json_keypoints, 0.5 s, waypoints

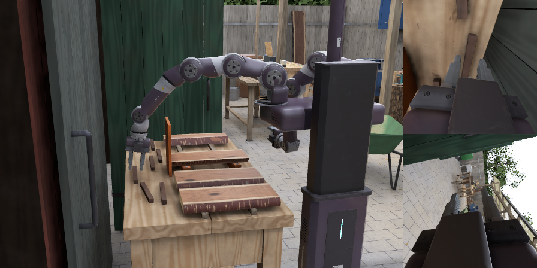R 482 -4 78, 100 1 0, 0 0 100, 46. L 196 724 58, 1 12 -99, 7 99 12, 36. Base. Camera -1397 849 630, 93 -24 -26, -25 -97 0
{"right": {"points": [362.2, -5.3, 77.9, 482.2, -4.3, 44.3, 482.3, -4.0, 110.8]}, "left": {"points": [194.9, 709.1, 177.2, 198.0, 751.7, 61.6, 194.3, 696.2, 54.7]}, "base": [0.0, 0.0, 0.000]}

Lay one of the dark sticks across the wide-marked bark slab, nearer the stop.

{"right": {"points": [361.8, -5.7, 77.9, 481.8, -4.8, 44.5, 481.9, -4.6, 111.0]}, "left": {"points": [194.2, 712.0, 135.5, 197.8, 755.8, 20.3, 194.0, 700.4, 12.8]}}
